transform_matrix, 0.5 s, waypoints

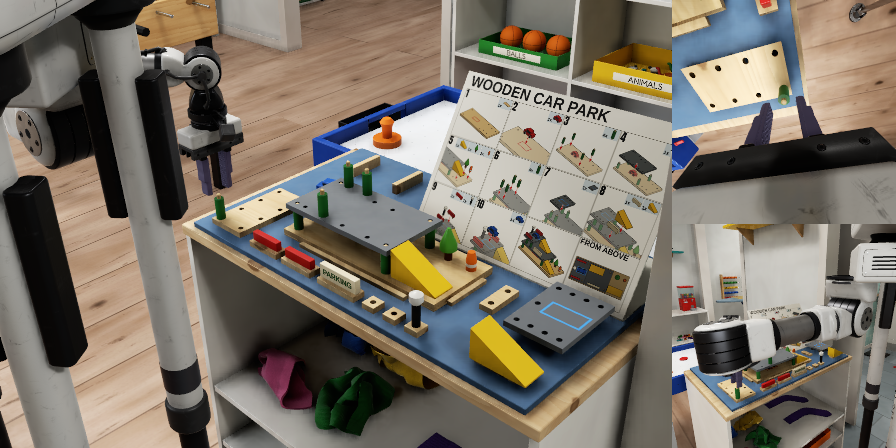R 620 -50 94, 0 0 -100, -81 59 0, 34. Base. Camera -668 -538 757, 85 18 -49, 18 -98 -4
matrix: -0.591 -0.806 0.000 0.620 -0.806 0.591 0.000 -0.050 0.000 0.000 -1.000 0.094; gripper: 0.034
base: 0.000 0.000 0.000

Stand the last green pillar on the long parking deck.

matrix: -0.591 -0.807 0.001 0.619 -0.807 0.591 0.000 -0.051 0.000 -0.001 -1.000 0.049
